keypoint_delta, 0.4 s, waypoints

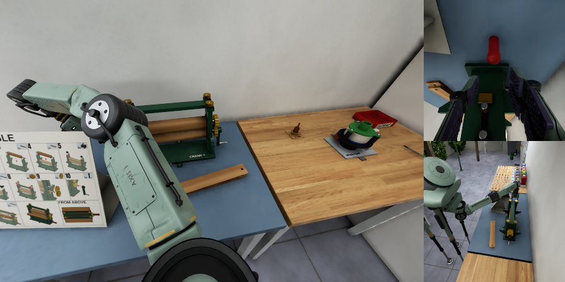R -395 401 440, 57 81 11, -18 0 98, 46. Base. Camera 513, 0 68 73, 100 0 0

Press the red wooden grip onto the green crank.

R499552499501500500498502500 B500500500
